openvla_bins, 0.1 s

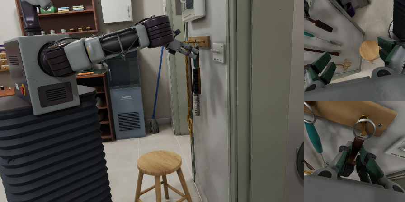R 225 -257 1310, 92 37 14, 6 23 -97, 21. L -224 -236 1535, 62 71 -34, -79 55 -28, 112. Camera 1210, -9 -96 -25

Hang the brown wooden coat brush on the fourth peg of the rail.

133 129 129 128 128 128 3 128 128 128 128 128 128 255
